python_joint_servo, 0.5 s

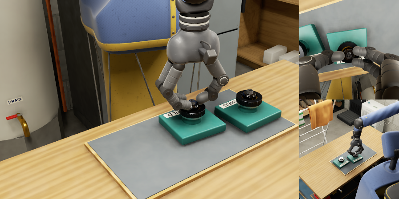R joints 118 24 -114 120 -67 16 -89, 634 -41 76, 0 0 -100, 4 -100 0, 17, tips 0 -22 159, 15 17 160, -15 17 160. Torso joints 580. Camera 1311 -288 494, -85 19 -49, 23 97 -3
arm.servo_j([2.067, 0.427, -1.996, 2.091, -1.169, 0.279, -1.558])
arm.gripper.move(0.017)
arm.move_thumb(0.000, -0.022, 0.159)
arm.move_index(0.015, 0.017, 0.160)
arm.move_middle(-0.015, 0.017, 0.160)
torso.move(0.580)

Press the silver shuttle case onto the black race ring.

arm.servo_j([2.052, 0.426, -2.003, 2.088, -1.166, 0.265, -1.561])
arm.gripper.move(0.002)
arm.move_thumb(0.000, 0.000, 0.146)
arm.move_index(0.015, -0.001, 0.150)
arm.move_middle(-0.015, 0.000, 0.151)
